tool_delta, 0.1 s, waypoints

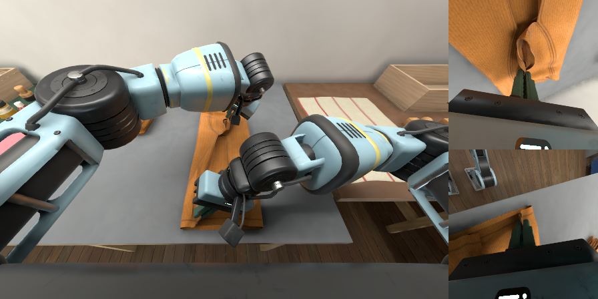R -55 362 98, -57 81 -14, -82 -58 4, 3. L 21 354 433, -24 89 40, -84 -40 38, 3. Base. Head 0 52. Camera 394, 0 79 62, 100 0 0

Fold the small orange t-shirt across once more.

R500500500500500500503 L500518485500500500503 B500500500 E500499
